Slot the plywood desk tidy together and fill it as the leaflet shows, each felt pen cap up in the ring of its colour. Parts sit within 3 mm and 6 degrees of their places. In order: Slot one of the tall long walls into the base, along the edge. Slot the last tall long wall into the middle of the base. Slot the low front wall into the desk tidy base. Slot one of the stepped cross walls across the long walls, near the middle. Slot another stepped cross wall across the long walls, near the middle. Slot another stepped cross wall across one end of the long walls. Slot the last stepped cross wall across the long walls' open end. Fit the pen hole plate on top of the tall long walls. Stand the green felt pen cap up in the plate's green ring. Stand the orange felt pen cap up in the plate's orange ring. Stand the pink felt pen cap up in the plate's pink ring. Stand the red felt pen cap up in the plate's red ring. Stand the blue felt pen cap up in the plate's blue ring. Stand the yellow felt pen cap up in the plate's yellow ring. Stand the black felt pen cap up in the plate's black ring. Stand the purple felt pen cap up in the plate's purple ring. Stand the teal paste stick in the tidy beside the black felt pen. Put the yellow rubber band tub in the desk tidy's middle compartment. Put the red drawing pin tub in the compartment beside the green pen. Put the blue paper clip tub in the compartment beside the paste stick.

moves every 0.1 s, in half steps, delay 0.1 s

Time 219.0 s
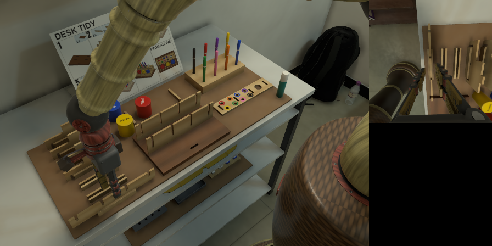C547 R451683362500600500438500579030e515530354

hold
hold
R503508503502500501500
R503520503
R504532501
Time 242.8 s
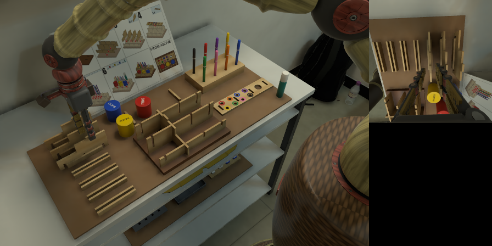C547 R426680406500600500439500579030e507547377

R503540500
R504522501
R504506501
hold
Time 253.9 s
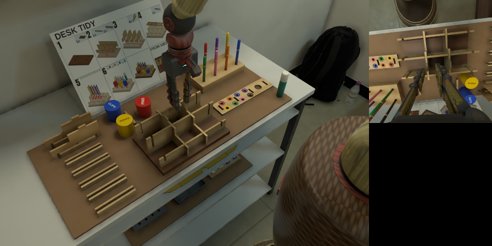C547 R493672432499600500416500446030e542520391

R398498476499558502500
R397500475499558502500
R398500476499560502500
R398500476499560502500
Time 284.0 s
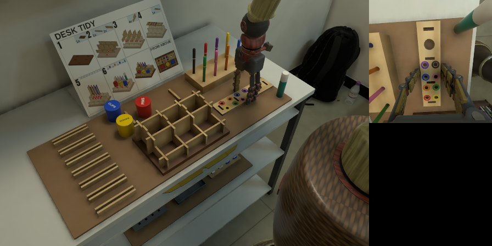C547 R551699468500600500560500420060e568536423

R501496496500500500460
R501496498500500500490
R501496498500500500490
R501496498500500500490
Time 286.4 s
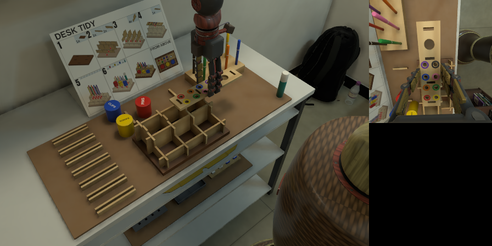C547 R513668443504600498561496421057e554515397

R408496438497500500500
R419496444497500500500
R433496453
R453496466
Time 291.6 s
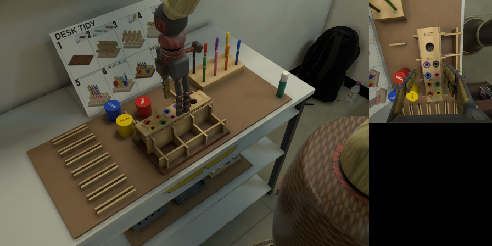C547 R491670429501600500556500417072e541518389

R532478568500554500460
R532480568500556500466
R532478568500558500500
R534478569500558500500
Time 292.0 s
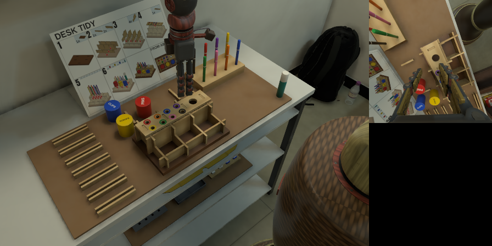C547 R497665443500600500520500402045e547517395

R535478567500556500500
R534480566501556498500
R532480568501558498500
R534486566500558500500
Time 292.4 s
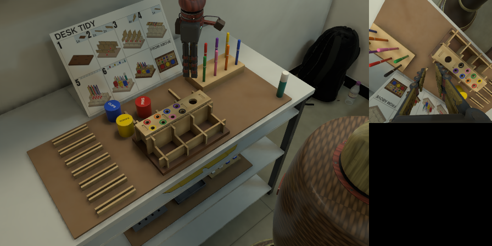C547 R504661458500600499477499403028e551517401

R534492566502556501500
R535498565503554500500
R530504558501548498500
R523506547500542500500
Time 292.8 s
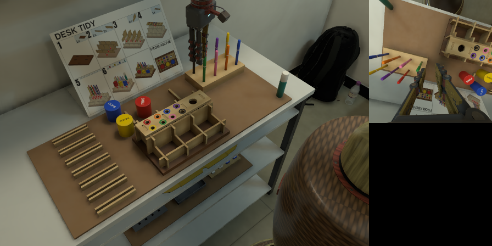C547 R511660473500600499439499421028e555520409

R517506530500530500500
R512500517503516500500
R505496507503508500500
hold
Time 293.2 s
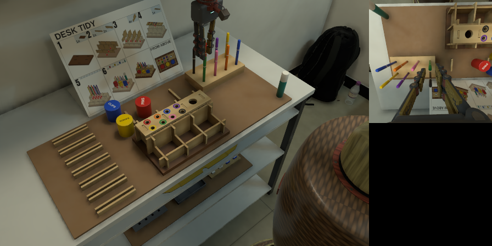C547 R515662481500600499422499437028e557524414

hold
hold
hold
hold
hold
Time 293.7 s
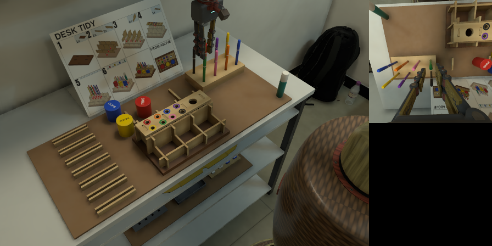C547 R515662482500600499421499438028e557524414

R501496496
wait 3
R499512494
R499532492
R501550493
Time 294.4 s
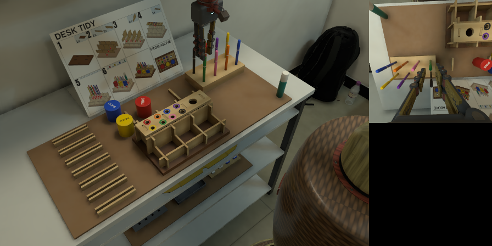C547 R515664481500600499421499438028e556524414

R501556496
R501544496
R501526496
R501506498
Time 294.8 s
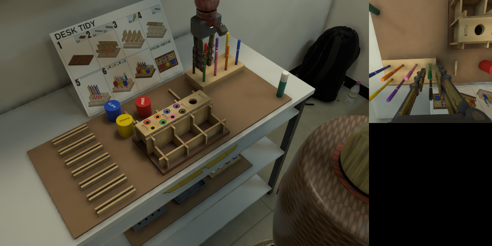C547 R514675481500600499421499438028e554531417

hold
hold
R500496497500498500472
hold
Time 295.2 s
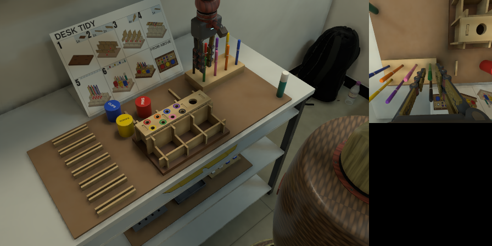C547 R515676481500600499421499438028e554531418

hold
hold
R503496497
hold
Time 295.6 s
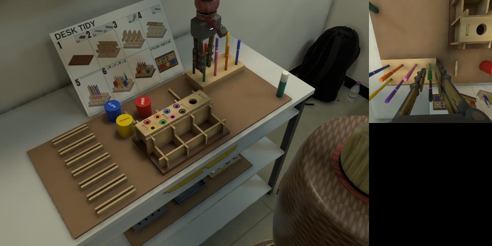C547 R515676481500600499422499438024e554532418

hold
hold
hold
hold
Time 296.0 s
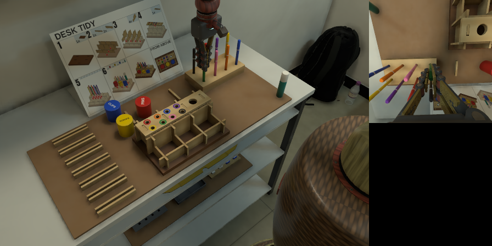C547 R515676481500600499422500438008e554532418

hold
hold
R500482497
R500464497
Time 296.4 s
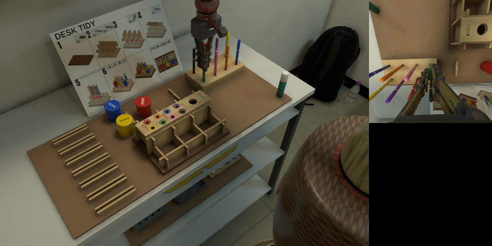C547 R515676481500600500422500438007e554532418

R499436494
R497416487
R486416470
R476430450
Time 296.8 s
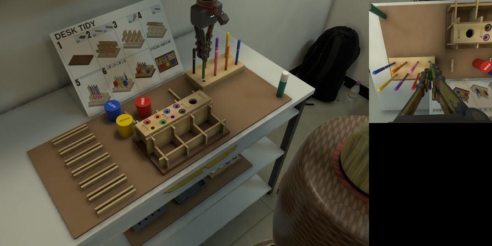C547 R514662479500600500422500438007e556524413

R467444429
R462450417
R460454410
R458456409
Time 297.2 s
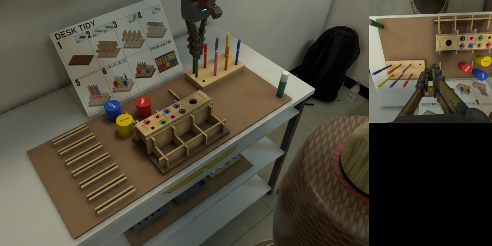C547 R507651464500600500422500438007e556514402

R455466406
R455478404
R453488402
R453492402
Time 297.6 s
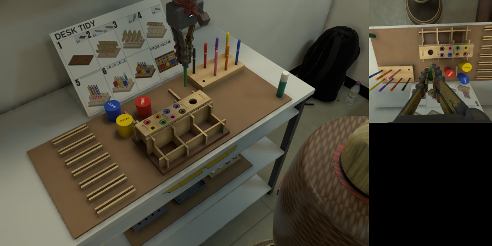C547 R497645444500600500422500438007e554507389

R453496402
R457496403
R461496414
R467496429
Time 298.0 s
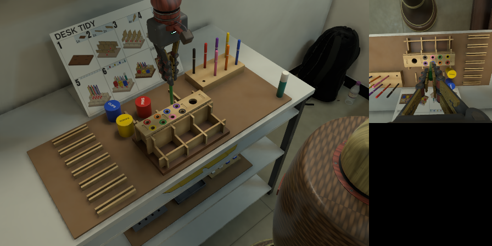C547 R487644424501600500422501438007e551505379

R478498451499500502500
R487496471
R496496489
R501496498
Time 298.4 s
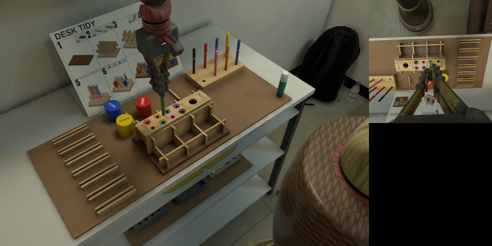C547 R482644414500600500422500438007e549504374

hold
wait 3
R503498503
R505498504
hold
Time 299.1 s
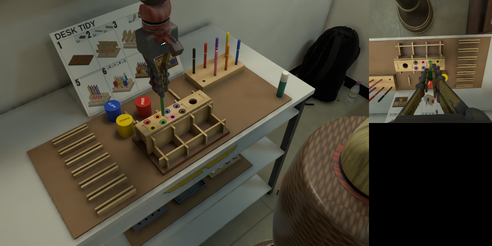C547 R482644414500600500422500438007e549504374

hold
hold
hold
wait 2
R498520506
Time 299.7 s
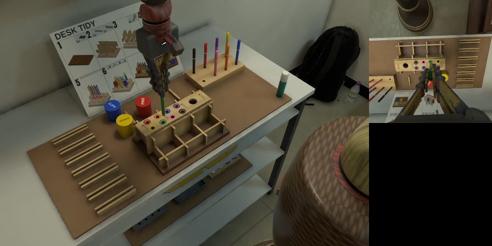C547 R483644415500600500422500438007e549504374

R495540509501500498500
R496542507
R499528504500500500500
R506516499
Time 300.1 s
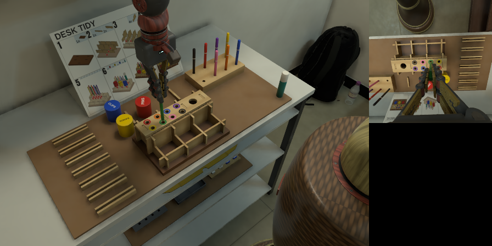C547 R481652416501600500422501438007e544508377

R506508499
R503506500
R503508500
hold
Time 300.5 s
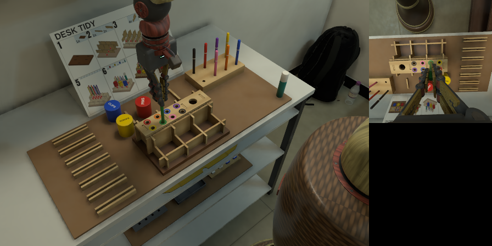C547 R482655416501600500422501438007e543509378

R502500501
hold
hold
R503514500
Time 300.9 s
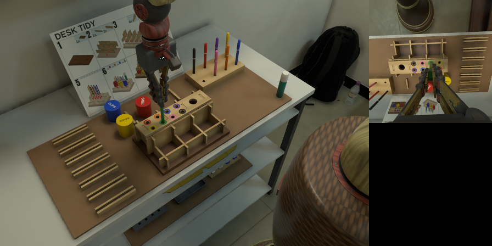C547 R482656416501600500422501438007e543510378

R504536498
R504556498
R500560500
R503554500
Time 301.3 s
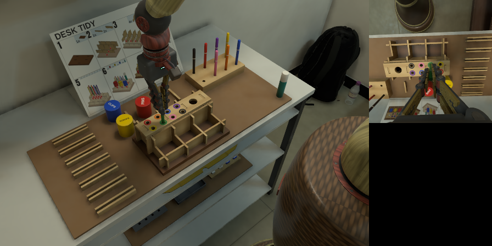C547 R482665416502600500422501438007e539514380

R503540500
R503524500
R504514498
hold
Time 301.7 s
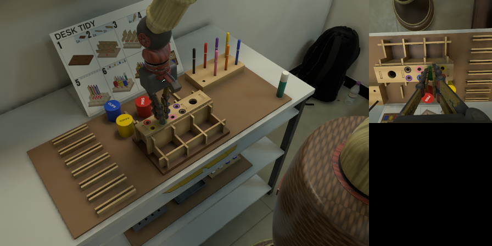C547 R482673416501600500422501438007e535520383

R503502500
hold
hold
R504502501500500500512
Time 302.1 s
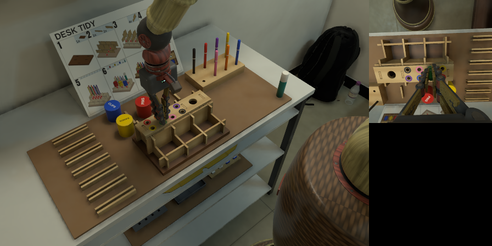C547 R482673416501600500422501438007e535520383

hold
hold
hold
hold
hold
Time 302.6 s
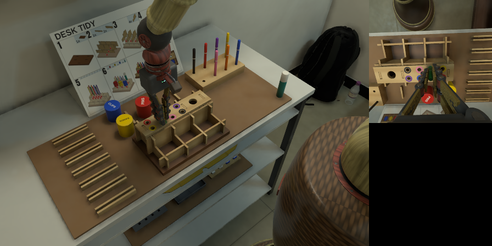C547 R482674416501600500422501438012e535520383

hold
hold
hold
hold
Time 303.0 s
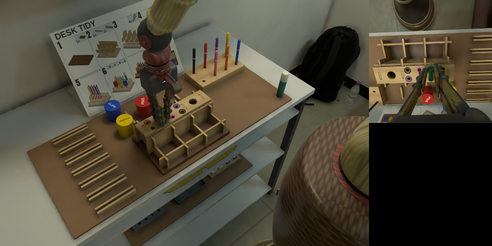C547 R482674416501600500422501438019e535520383

hold
hold
R503482500
R503462500
R502434501
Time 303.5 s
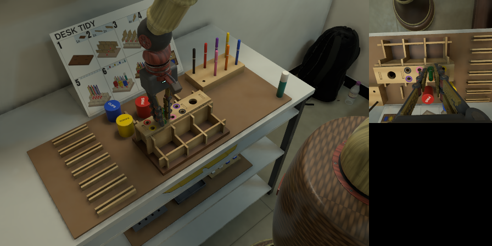C547 R482673416501600500422501438019e535520382

R506416502500500500509
R511420514
R522440531
R537468556
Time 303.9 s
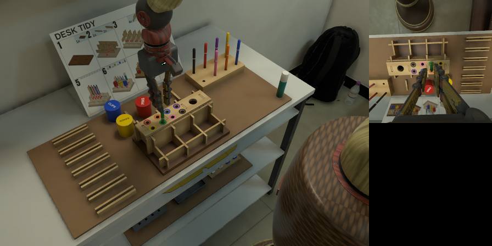C547 R483658417501600501422501438019e542511379

R552490579
R562502589
R565504591500502500500
R565504592
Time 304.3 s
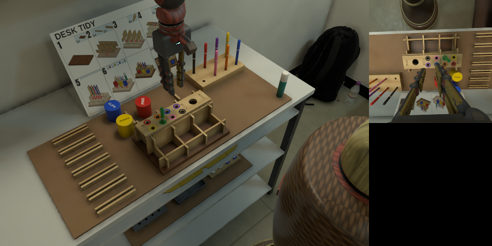C547 R492654432501600500422500438028e548510385

R565504592502500501500
R563506590
R563506590
R563506590
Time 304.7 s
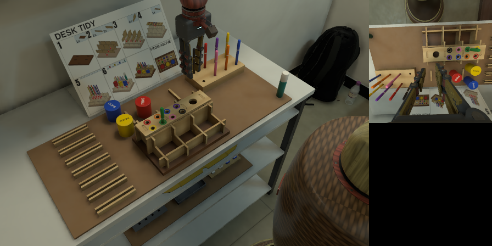C547 R505656452499600499421499438028e554512396

R563504590
R563504590
R563504590
R562506589
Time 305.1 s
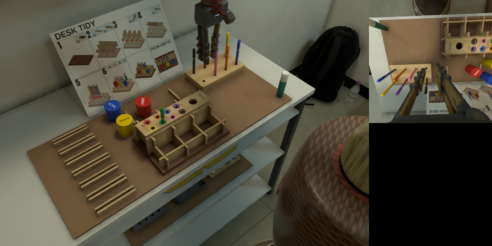C547 R519658472499600499421499438028e560517407

R561506586
R556506577
R546508564
R531506544
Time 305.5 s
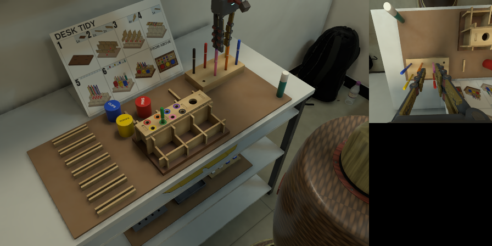C547 R532660491499600499421499438028e565523418

R518500525
R508496509502502501500
R503496500
hold
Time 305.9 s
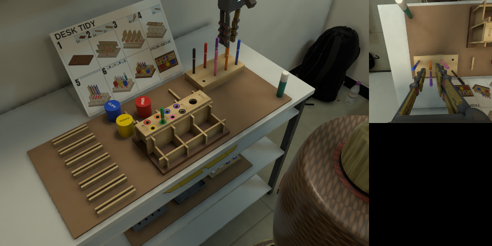C547 R536661498499600499421499439028e568526422

hold
hold
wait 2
R498496493
hold
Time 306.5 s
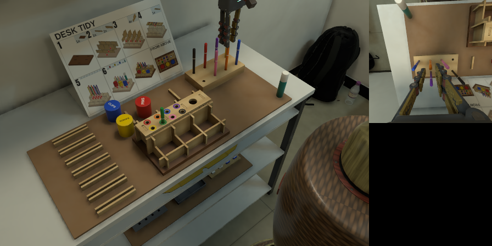C547 R536661498499600499421499439028e568526422

hold
hold
R501514498501498498500
R500534497
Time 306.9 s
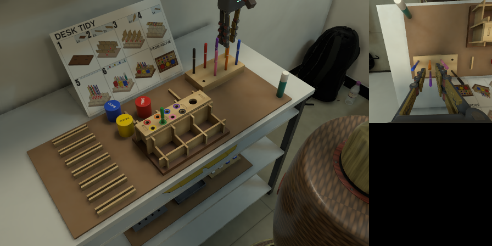C547 R536661498499600500421499439028e568526422

R499552494500500497500
R500556497
R503546497
R503526497
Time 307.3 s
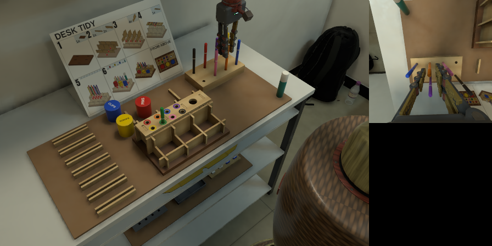C547 R536673498501600499421500438028e565533425

R503508497
hold
hold
R500496497500500500472
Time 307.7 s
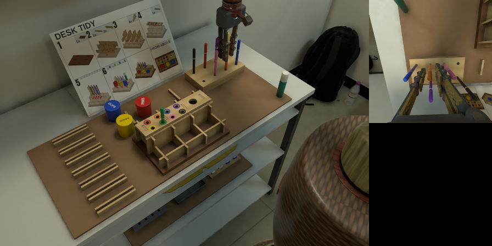C547 R536676498501600499421500438028e565535426

hold
hold
hold
hold
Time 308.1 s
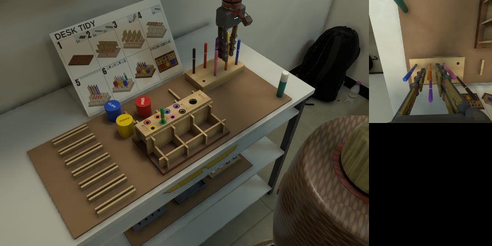C547 R536676498501600499421500438028e565535426

hold
hold
hold
hold
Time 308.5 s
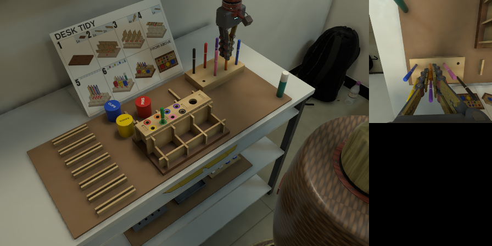C547 R536676498501600499421500438008e565535426

hold
hold
hold
R498480496
